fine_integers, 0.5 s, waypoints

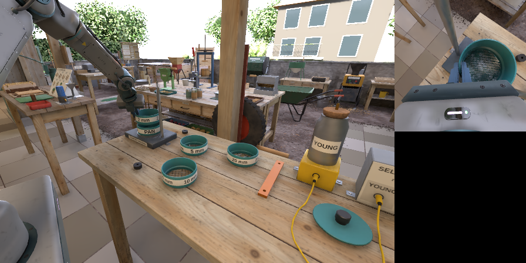R 537 497 127, 32 46 -83, 82 -57 -1, 6. Base. Camera 220 -355 408, 58 71 -40, 77 -64 -1
53673,49747,12718,-24572,-12757,-7457,631,0,0,0

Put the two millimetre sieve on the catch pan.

53696,49568,11031,-24586,-12760,-7474,19,2,0,1
